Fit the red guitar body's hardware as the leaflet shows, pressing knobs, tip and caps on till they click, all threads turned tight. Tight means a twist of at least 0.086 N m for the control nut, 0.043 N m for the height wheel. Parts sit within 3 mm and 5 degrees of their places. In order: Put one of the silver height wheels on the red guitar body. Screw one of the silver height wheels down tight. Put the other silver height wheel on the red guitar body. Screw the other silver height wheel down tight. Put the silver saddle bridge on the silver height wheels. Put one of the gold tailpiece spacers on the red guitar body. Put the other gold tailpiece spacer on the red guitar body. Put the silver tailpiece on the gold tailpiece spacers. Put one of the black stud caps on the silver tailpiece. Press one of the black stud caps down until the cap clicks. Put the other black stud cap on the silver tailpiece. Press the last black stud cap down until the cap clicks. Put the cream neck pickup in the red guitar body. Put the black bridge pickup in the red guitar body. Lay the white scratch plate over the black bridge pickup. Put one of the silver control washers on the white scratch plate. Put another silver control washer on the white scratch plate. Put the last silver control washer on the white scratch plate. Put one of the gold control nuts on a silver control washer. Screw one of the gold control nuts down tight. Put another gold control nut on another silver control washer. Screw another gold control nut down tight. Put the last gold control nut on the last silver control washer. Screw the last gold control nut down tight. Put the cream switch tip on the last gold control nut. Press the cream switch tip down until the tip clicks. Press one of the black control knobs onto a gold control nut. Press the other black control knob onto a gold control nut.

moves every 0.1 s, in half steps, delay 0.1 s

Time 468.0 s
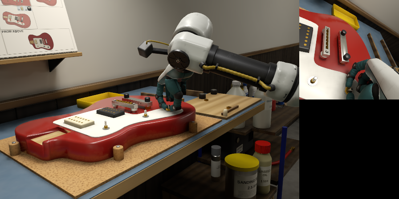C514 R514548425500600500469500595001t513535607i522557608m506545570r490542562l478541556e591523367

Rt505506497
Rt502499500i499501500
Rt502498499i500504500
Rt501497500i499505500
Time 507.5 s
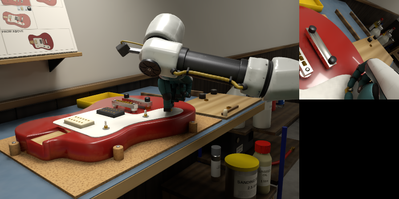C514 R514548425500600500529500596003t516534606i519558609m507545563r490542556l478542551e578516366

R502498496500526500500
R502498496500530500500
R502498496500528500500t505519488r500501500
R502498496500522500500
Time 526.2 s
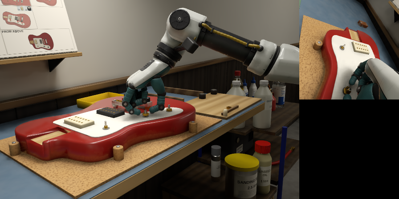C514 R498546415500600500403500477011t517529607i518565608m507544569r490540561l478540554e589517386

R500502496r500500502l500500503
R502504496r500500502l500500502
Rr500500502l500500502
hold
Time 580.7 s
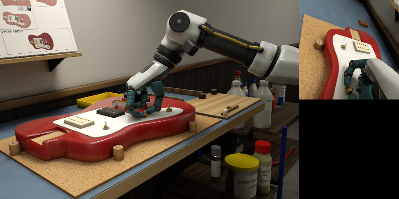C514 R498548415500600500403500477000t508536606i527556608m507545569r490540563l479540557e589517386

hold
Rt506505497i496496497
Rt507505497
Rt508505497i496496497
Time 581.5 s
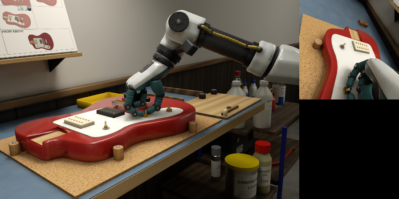C514 R498548416500600500403500477002t511535607i521557608m507545569r490540563l479540557e589517386

Rt507505497
Rt506503497i500498499
Rt506499498i499503500
Rt507497499i499506501
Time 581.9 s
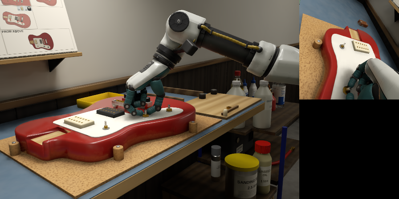C514 R498548416500600500403500477003t515534606i518558607m507545569r490540563l479540557e589517386

hold
Rt501498500
R500498500i501501500
Rt499500500
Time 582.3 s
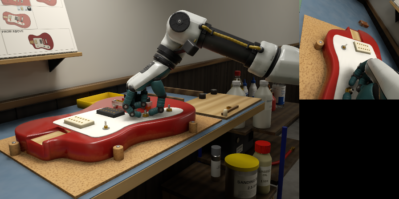C514 R498548415500600500403500477008t519531606i518563608m507545569r490540563l479540557e589517386

Ri499500500
Rt499499501i499501500m500499503r500500502l500500501
Rm499499505l500500502
Rr500500502
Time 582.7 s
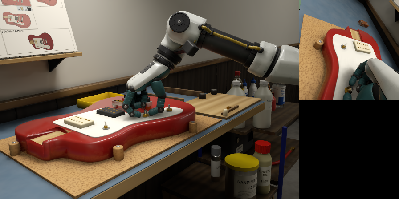C514 R498548415500600500403500477009t518530606i518564608m507544572r490540564l479540558e589517386

R500496498500504500500t499498500i500501500r500500502
R502496498500510500500m500500501l500499501
R502496498500516500500
R502496498502518500500
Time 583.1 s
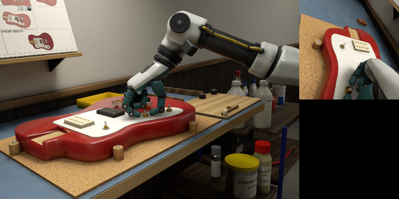C514 R499548415500600500402500482011t517529606i518565608m506544574r490540566l479540559e590517386

R500496496502514500500
hold
R500496498500502500500
hold
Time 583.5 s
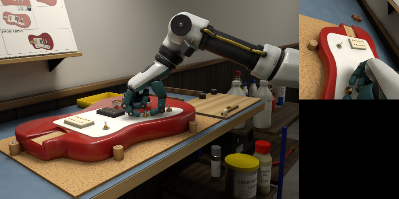C514 R498548415500600500401500490011t517528606i518565608m506544574r490540566l479539559e590518383

R502496498
Rt500505500i500494500
hold
Ri501494499
Rt500502500i501494499
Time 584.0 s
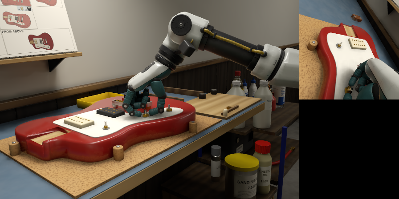C514 R499548415500600500401500490005t517532606i518560608m506544574r490540566l479539559e590518383

Ri501494500
Rt501501498i501497498r500500499
Rm500500498r500500498l500500499
Rt501505498i501494497m500500497l500500498
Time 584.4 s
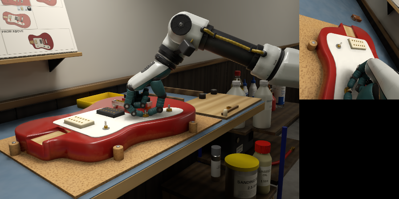C514 R498548415500600500401500490003t518533606i519558608m506544574r490540566l479539559e590518383

R502496498500502500500m500500497r500500497
R502498498500514500500t500506498i501493497m500500497l500500498
R502498498500524500500i501492496
R502498498500528500500t501507497r499501498
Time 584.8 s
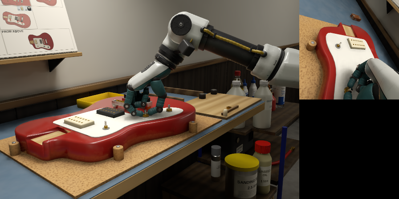C514 R498548415500600500400500496002t517533606i519558609m506544570r490540563l478539557e590519382

R502498498500528500500i501491495m500500499l501501499
R502500498502530500500t502508496i502490495m500500499
R502500498502530500500
R502500498500530500500t502509495i502489493m500500499r500500499l500500499
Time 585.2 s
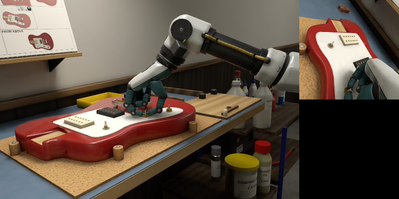C514 R499547415500600500401500516002t517533606i520558609m506544569r490541561l479540556e590521377

R502500498500530500500
R502500496500530500500t502511495i500488493m500500499l500500499
R502500496500530500500
R502500498500530500500t503512494i501487492m500500498r500501499l500500499
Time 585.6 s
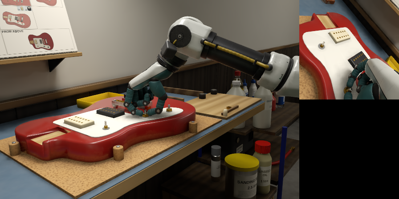C514 R499547415500600500407500536002t517533606i519558609m506544568r490541560l478540555e589521372

R502500498500530498500
R504500500500530498500t503513493i503486491r500501499
R502500498502528500500
R502500498502522500500t504514492i503485490m500501499r500500499l501501499
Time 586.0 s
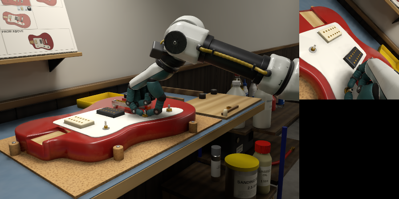C514 R499547415500600500416500555002t516533607i519558609m506544566r490542559l478540554e587521367

R502500498500514500500
R502500498500512500500t504515492i503483489r500500499
R502500498500510500500t504516491m500500499l500500499
R502500498500510498500
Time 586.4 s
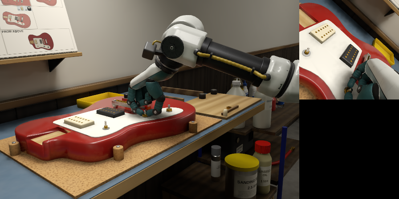C514 R499547415499600500422499563003t516533606i519558609m506545565r490542558l479541553e587521366

R502500498500510498500t504517490i503482487r500501499
R502500498500512500500
R502500498500512500500t504518489i503481486m500500499r500501499l500501499
R502500498500510500500
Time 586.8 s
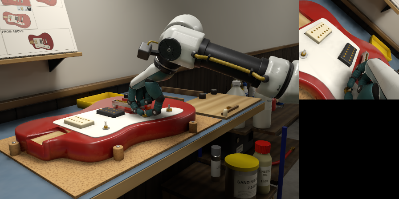C514 R499547415500600500427500568003t516533607i520558609m506545565r490543558l478541552e586521364

R502500498500510500500t505520488i504480485r500500499
R502500498500510500500
R502500498500510500500
R502500498500512500500
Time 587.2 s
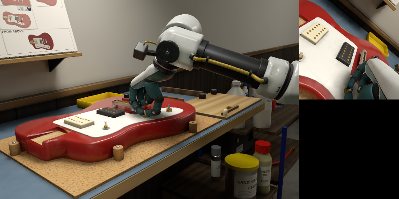C514 R499547415500600500432500573003t516534606i518558609m506544564r490543557l478542551e585521363

R502500498500512498500
R502500498500510498500
R504500499500510500500
R504500499500512500500
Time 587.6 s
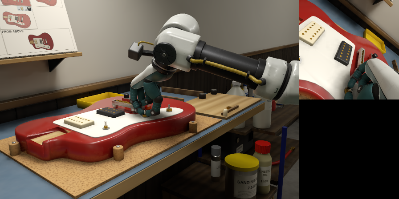C514 R499547415500600500437500577003t516534606i518558609m506544564r490543557l478542551e584520363

R504500499500512500500
R502500498500510500500
R504500499502510500500
R504500499502512498500
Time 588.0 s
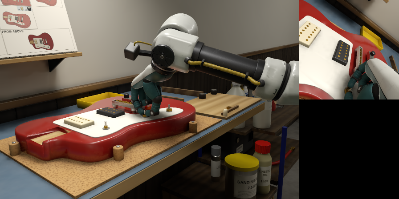C514 R499547415500600500442500582003t516534606i518558609m506544564r490543557l478542551e583520362

R504500499500512498500
R504500499500512500500
R504500499500512500500
R504500499500520500500
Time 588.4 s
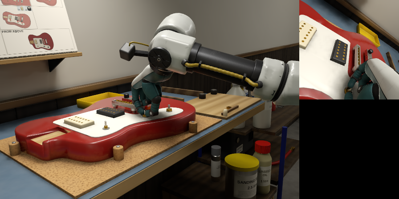C514 R499547415499600500448499586003t516534606i518558609m506544564r490543557l478542551e582519361

R502496498500496500500
hold
hold
hold
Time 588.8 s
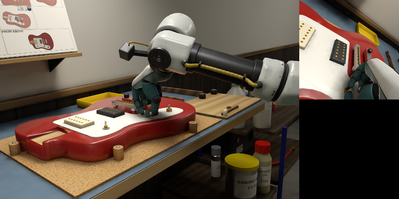C514 R499547415500600500447500585003t517534606i518558609m506544564r490543557l478542551e583519361

hold
R502498498500508500500
R502500498500516500500
R504500499500520498500
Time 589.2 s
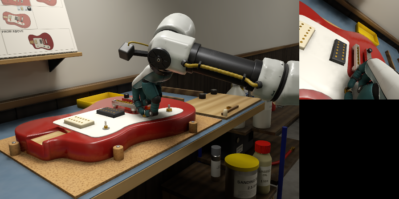C514 R499547415500600500452500587003t516534606i518558609m506544564r490543557l478542551e582519361

R500496498500498500500
hold
Rt506519489i505480485m500501499r500500499
hold
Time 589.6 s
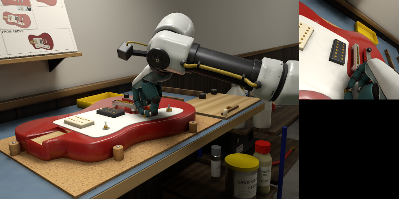C514 R499547415500600500450500587003t517533607i518558609m506545564r490543557l478542551e582519361

hold
Rt505517491i504482488
Rt502507497i502492496
Rt500499500i500501500
Rt500497500i499503500
Rt500495500i499506500
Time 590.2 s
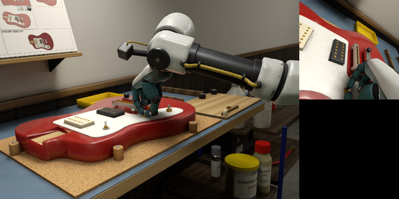C514 R499547415499600500451500587004t517533607i519558609m506545563r490543556l478542551e582519361

Rt500494501i499508499m500499504r500500503l501498502
Rt500498500i499505499m500499506r500499504l500499503
Rm500500506r500498507l501498505
Rm500500506l500499504
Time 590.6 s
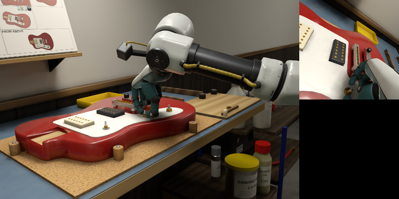C514 R499547415500600500451500587012t517528607i517565608m506544568r490542559l478540554e582519361

R502490498m500499505r500501503l500500503
R502480498m500499504r500500502l500500502
R502466498r500500502
R500458496l501500501
